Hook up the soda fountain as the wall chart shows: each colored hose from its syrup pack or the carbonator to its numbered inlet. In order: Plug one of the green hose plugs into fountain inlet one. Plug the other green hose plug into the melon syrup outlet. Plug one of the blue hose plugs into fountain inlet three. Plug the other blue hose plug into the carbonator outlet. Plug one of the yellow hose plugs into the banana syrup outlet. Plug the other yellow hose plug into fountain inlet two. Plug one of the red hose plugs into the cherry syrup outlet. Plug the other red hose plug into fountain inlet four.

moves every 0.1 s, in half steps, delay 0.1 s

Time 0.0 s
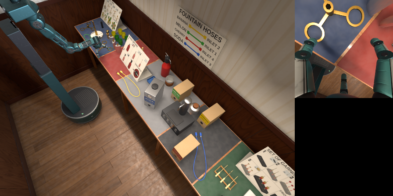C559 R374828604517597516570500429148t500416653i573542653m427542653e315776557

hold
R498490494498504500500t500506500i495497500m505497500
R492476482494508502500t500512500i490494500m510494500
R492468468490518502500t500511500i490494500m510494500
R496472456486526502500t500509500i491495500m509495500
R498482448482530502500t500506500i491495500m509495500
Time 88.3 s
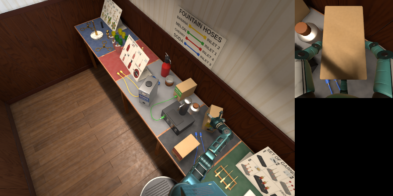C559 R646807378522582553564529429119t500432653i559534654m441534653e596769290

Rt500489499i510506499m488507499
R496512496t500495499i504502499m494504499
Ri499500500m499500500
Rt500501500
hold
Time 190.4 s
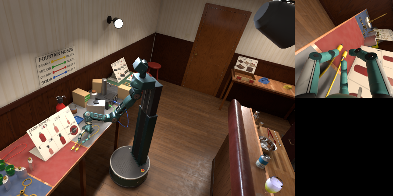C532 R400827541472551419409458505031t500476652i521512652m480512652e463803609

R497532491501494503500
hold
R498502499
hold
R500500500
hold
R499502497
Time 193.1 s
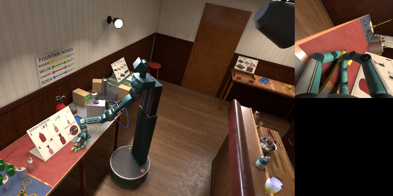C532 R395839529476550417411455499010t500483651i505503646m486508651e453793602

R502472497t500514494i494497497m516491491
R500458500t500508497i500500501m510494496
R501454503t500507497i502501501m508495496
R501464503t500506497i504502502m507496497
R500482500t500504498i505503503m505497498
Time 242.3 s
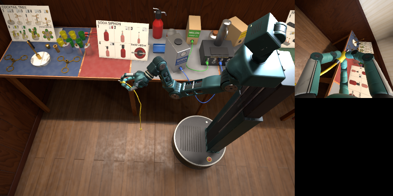C561 R461724399408538511495461592014t500483649i511507649m486508649e544753401

R514492495t498522487i491492494m522476479 B455498538
R514492495t498522487i491492494m522476479 B446498544
Rt498522487i491492494m522476479 B439497548
Rt498522487i491492494m522476479 B435497552
R500500500t498522487i491492494m522476479 B434497553
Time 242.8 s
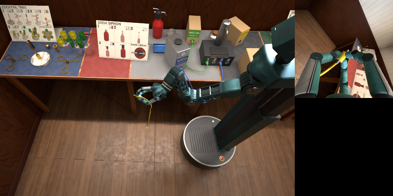C561 R489724372407537496481460590014t500483649i511507649m486508649e567753389

Rt498522487i491492494m522476479 B436497551
Rt498522487i491492494m522476479 B440497549
R498500501t498522487i491492494m522476479 B447498543
Rt498522487i491492494m522476479 B457498535
Rt498522487i491492494m522476479 B468499526
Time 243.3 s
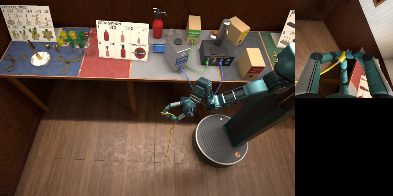C561 R525723348409537481466460585014t500483649i511507649m486508649e599753377

R491504502t498522487i491492494m522476479 B480499515
R492504503t498522487i491492494m522476479
Rt498522487i491492494m522476479
Rt498522487i491492494m522476479
Rt498522487i491492494m522476479
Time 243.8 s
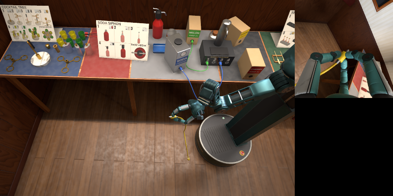C561 R532723344410537477462461584014t500483649i511507649m486508649e608753375

Rt498522487i491492494m522476479
Rt498522487i491492494m522476479
Rt498522487i491492494m522476479
Rt498522487i491492494m522476479
Rt498522487i491492494m522476479
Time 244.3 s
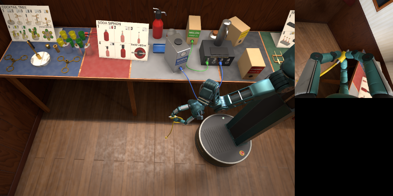C561 R532723344410537477462460584014t500483649i511507649m486508649e608753375

Rt498522487i492492494m522476479
Rt498522487i492492494m522476479
Rt498522487i492492495m522476479
Rt498522487i492492495m522476479 B498500499
Rt498522487i492492495m522476479 B491500495
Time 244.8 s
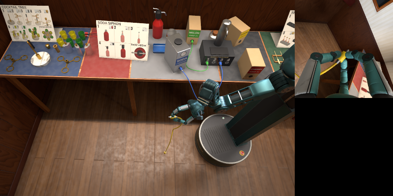C561 R532723344410537477462460584014t500483649i511507649m486508649e608753375

Rt498522487i492492494m522476479 B480500490
Rt498522487i492492494m522476479 B469501483
Rt498522487i492492494m522476479 B460501476
R509494506t498522487i492492495m522476479 B452502473
Rt498522487i492492495m522476479 B444502471
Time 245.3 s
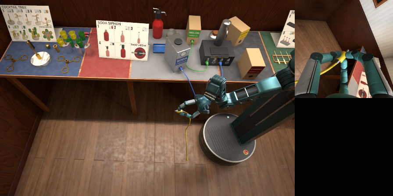C561 R544724354409537481466461585014t500483649i511506649m486508649e619753381

Rt498522487i492492495m522476479 B438502468
R503498500t498522487i492492494m522476479 B434502467
Rt498522487i492492494m522476479 B431503466
Rt498522487i492492494m522476479 B429503465
Rt498522487i492492495m522476479 B431503467
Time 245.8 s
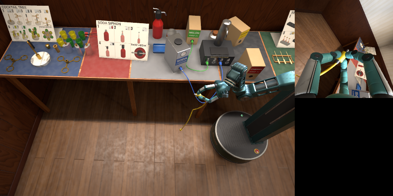C561 R574724380408537492476461589014t500483649i511506649m486508649e651753397

Rt498522487i492492495m522476479 B434503469
Rt498522487i492492495m522476479 B437502471
Rt498522487i492492494m522476479 B443502475
Rt498522487i492492494m522476479 B450502477
Rt498522487i492492494m522476479 B459501481
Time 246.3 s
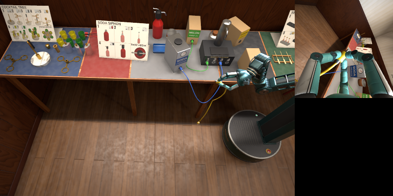C561 R607723401407537502486460591014t500483649i511506649m486508649e686753410

R495502496t498522487i492492495m522476479 B468501486
Rt498522487i492492495m522476479 B478501490
Rt498522487i492492494m522476479 B489501495
Rt498522487i492492494m522476479
Rt498522487i492492494m522476479
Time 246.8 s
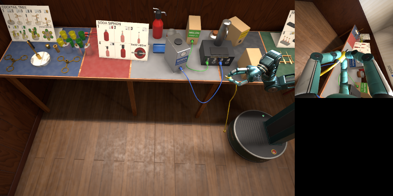C561 R620723407407537506490461591014t500483649i511506649m486508649e702753413

Rt498522487i492492494m522476479
Rt498522487i492492494m522476478
Rt498522487i492492494m522476478
Rt498522487i492492495m522476479
Rt498522487i492492495m522476479
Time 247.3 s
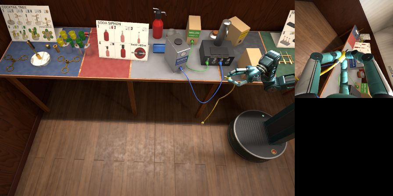C561 R619723407407537506490461591014t500483649i511506649m486508649e701753413

Rt498522487i492492495m522476479
Rt498522487i492492494m522476479
Rt498522487i492492494m522476479
Rt498522487i492492494m522476479 B500500500
Rt498522487i492492494m522476479
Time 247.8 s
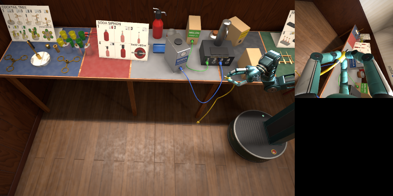C561 R619723407407537506490461591014t500483649i511506649m486508649e701753413

Rt498522487i492492494m522476479
Rt498522487i492492494m522476479
Rt498522487i492492494m522476479
Rt498522487i492492494m522476479
Rt498522487i492492494m522476479
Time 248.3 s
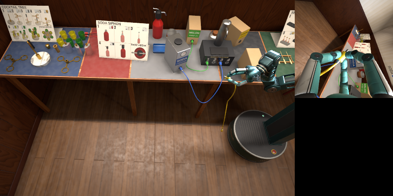C561 R619723407407537506490461591014t500483649i511506649m486508649e701753413

Rt498522487i492492494m522476479
Rt498522487i492492494m522476479
Rt498522487i492492494m522476479
Rt498522487i492492494m522476479
Rt498522487i492492495m522476479
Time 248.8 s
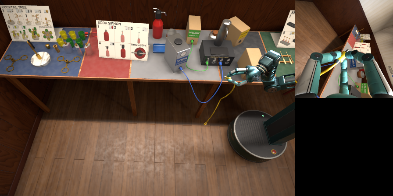C561 R619723407407537506490461591014t500483649i511506649m486508649e701753413

Rt498522487i492492495m522476479
Rt498522487i492492495m522476479
Rt498522487i492492494m522476479
Rt498522487i492492494m522476479
Rt498522487i492492494m522476479
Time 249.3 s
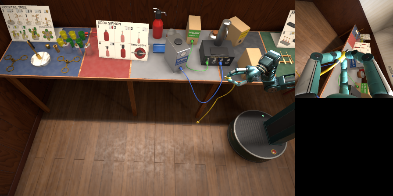C561 R619723407407537506490461591014t500483649i511506649m486508649e701753413

Rt498522487i492492494m522476479
Rt498522487i492492494m522476479
Rt498522487i492492494m522476479
Rt498522487i492492494m522476479
Rt498522487i492492494m522476479
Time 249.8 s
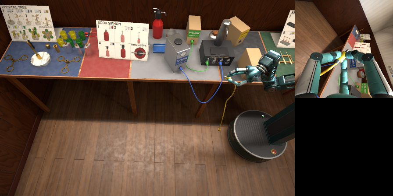C561 R619723407407537506490461591014t500483649i511506649m486508649e701753413

Rt498522487i492492494m522476479
Rt498522487i492492495m522476479
Rt498522487i492492495m522476479
Rt498522487i492492494m522476479
Rt498522487i492492494m522476479
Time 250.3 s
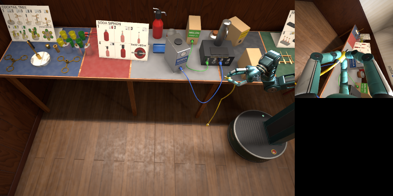C561 R619723407407537506490461591014t500483649i511506649m486508649e701753413

Rt498522487i492492494m522476479
Rt498522487i492492494m522476479
Rt498522487i492492494m522476479
Rt498522487i492492495m522476479
Rt498522487i492492495m522476479
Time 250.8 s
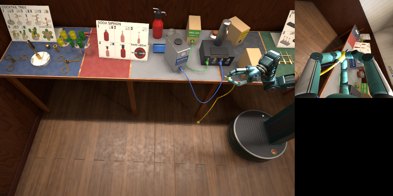C561 R619723407407537506490461591014t500483649i511506649m486508649e701753413

Rt498522487i492492495m522476479
Rt498522487i492492494m522476479
Rt498522487i492492494m522476479
Rt498522487i492492494m522476479
Rt498522487i492492494m522476479
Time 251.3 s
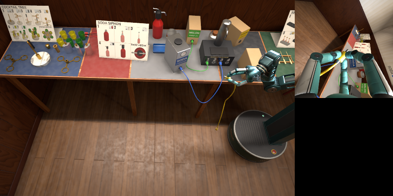C561 R619723407407537506490461591014t500483649i511506649m486508649e701753413

R501500502t498522487i492492494m522476479
R514500515498508501500t498522487i492492494m522476479
R532500536496516505500t498522487i492492494m522476479
R551502557493524508500t498522487i492492494m522476479
R566502573492532509500t498522487i492492495m522476479
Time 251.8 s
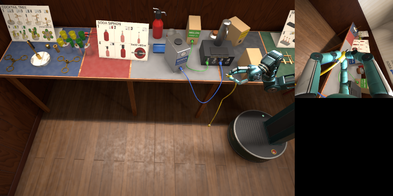C561 R622724410407536511496461592014t500483649i511506649m486508649e703755414

R570502582490534507500t498523486i490491493m524475477
R569504583489534506500t498526483i486489490m527474473
R564506584489534506500t498529480i482487486m531473468
R564506587489536506500t498530479i481486485m532472466
R562506588491534504500t498530480i481486485m532472466
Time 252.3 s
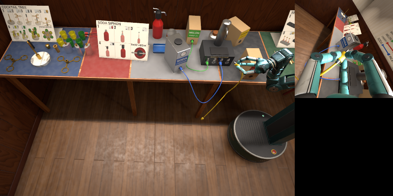C561 R641725434413532537528471592013t500483649i511506649m486508649e714764421

R561508590491534502500t498524485i486489490m528474472
R558508592493534500500t498519489i492492494m522476479
R553510593494534499500t498524485i489490492m526475475
R549512594496532498500t498523486i491491493m524475477
R546514596499530496500t498522487i493492495m522476479
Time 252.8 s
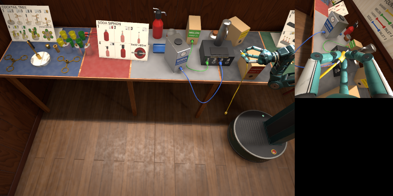C561 R657727459427533559555478580013t500483649i511506649m486508649e723767428

R540518598501526492500t498522488i493492495m522476479
R534522600502524489500t498523486i491491493m524475477
R528526602501522484500t498522487i493492495m522476479
R522532601498518481500t498525485i489490492m526475475
R518538599493514480500t498528481i485488488m529473470
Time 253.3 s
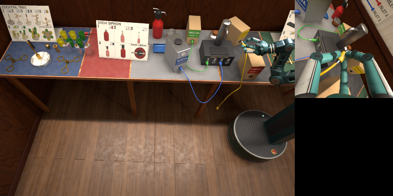C561 R667733486445540574569472567014t500483649i511506649m486508649e729767436

R514544597487512483500t498530479i481486485m532472466
R513550596481510485500t498530479i481486485m532472466
R515554592476508485500t498529481i482486485m532472466
R520558588473506485500t498527482i482486485m531472467
R524564585471504485500t498528482i482487486m531472468
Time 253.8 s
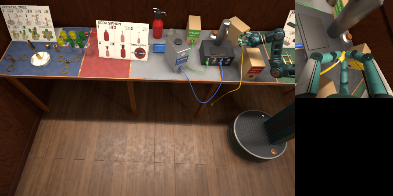C561 R672747511459559570571471565013t500483649i510506649m487508649e731760448

R533568576471504482500t498529481i482487486m531472466
R541572567473502481500t498529481i482487486m532472466
R551574557478498481500t498528481i482487486m531472466
R562574548485494481500t498528481i483487486m531472467
R569572541498492484500t498528481i483487486m531472467
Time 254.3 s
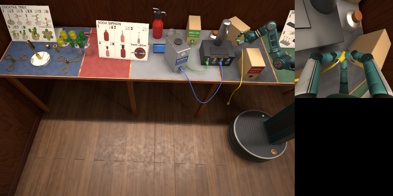C561 R681764528471578555568476570013t500483649i510506649m487508649e735752460

R575572536507490487500t498528481i483487487m531472467
R580572529518490491500t498528482i483487487m531472467
R582568528527490492500t498525484i487489490m528473471
R570558519524492495500t498521488i492492494m524474476
R554544512516494498500t498520489i493493495m522476479
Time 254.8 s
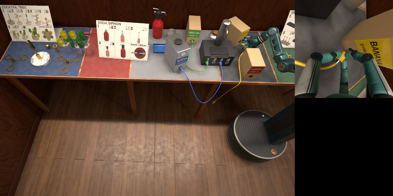C561 R703785538474574562558460571013t500483649i510506649m487508649e746759458

R532526506509496498500t498525484i489490492m525475475
R512510503504498499500t498528481i485488489m528474471
R504502502t498531478i482486485m531473467
Rt498530479i482486486m531473468
Rt498527482i482486486m531473468
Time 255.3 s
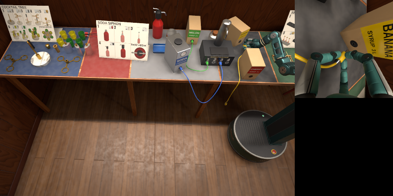C561 R709790539473571565556456570013t500483649i510506649m487508649e751763454

Rt498527483i482486486m530473469
Rt498527483i482486486m531472468
Rt498528481i483487485m531472467
Rt498528481i483487485m531472467
Rt498528482i483487486m530472468
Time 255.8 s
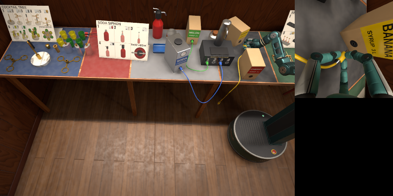C561 R709790539474571565556456570013t500483649i510506649m487508648e751763454

Rt498527482i483487486m530472469
Rt498528482i483487486m530472469
Rt498528482i483487486m530472468
Rt498528482i483487486m530472468
Rt498528482i483487486m530472468
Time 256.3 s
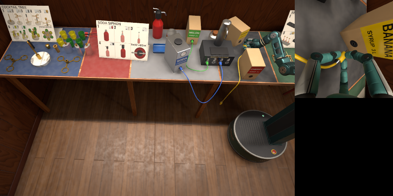C561 R709790539474571565556456570013t500483649i510506649m487508648e751763454

Rt498528482i483487486m530472469
Rt498528482i483487486m529472469
Rt498528482i483487486m529472469
Rt498528481i483487486m530472469
Rt498528481i483487486m529472469
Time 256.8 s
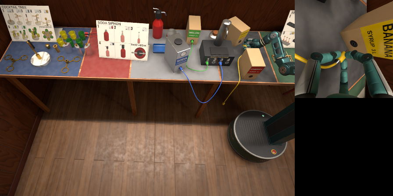C561 R709790539474571565556456570013t500483649i510506649m487508648e751763454

Rt498528481i483487486m529472469
Rt498528481i483486486m529472470
Rt498528481i483486486m529472470
Rt498528481i483486486m529472470
Rt498528481i483486486m529472470
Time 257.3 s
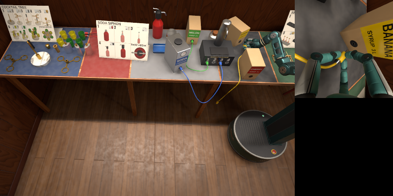C561 R709790539474571565556456570013t500483649i510506649m487508648e751763454

Rt498528481i483486486m529472470
Rt498528481i483486486m529472470
Rt498528481i483486486m529472470
Rt498528481i483486486m529472470
Rt498528481i483486486m529472470
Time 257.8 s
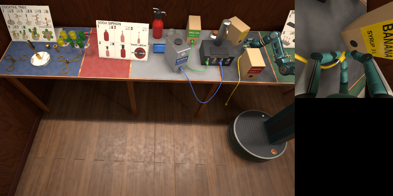C561 R709790539474571565556456570013t500483649i510506649m487508648e751763454

Rt498528481i483486486m529472470
Rt498528481i483486485m529472470
Rt498528481i483486485m529472470
Rt498528481i483486485m529472470
Rt498528481i483486485m529472470
